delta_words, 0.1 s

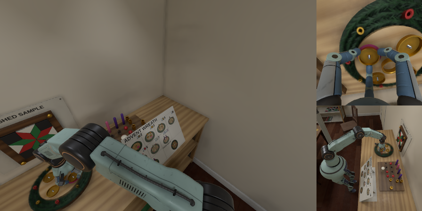R -484 727 304, 0 100 0, -100 0 2, 47, tips 0 -32 146, 27 15 146, -28 16 146. Base. Camera 782, 0 60 80, 100 0 0

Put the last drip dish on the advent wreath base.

R right 0 tipaway 0 open 1t500498500i502501500m498501500
